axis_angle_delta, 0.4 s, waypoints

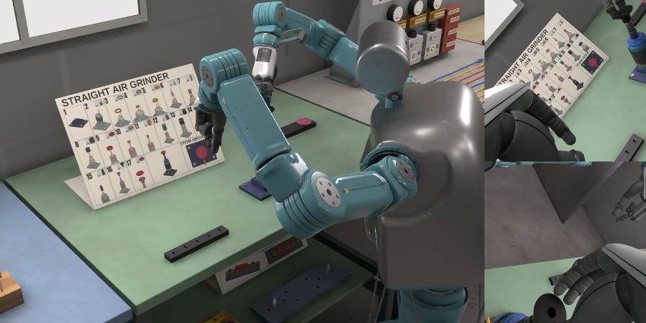R 477 -2 252, 0 0 -100, -7 100 0, 31, tips 15 24 125, 24 70 125, 6 70 125. L 490 329 293, 0 0 -100, -71 71 0, 3, tips 15 -34 124, 16 -60 126, 6 -44 74. Base. Camera 55 1367 861, 29 -83 -48, -94 -33 -1

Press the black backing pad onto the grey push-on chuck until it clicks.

right position: 0.0 0.0 -0.5; gripper: 2.2; thumb: 0.0 0.4 0.0; index: 0.0 -0.6 0.0; middle: 0.0 -0.6 0.0
left position: 0.0 0.0 0.0; gripper: 0.3; thumb: 0.0 0.0 0.0; index: 0.0 0.0 0.0; middle: 0.0 0.0 0.0
base: 0.0 0.0 0.0
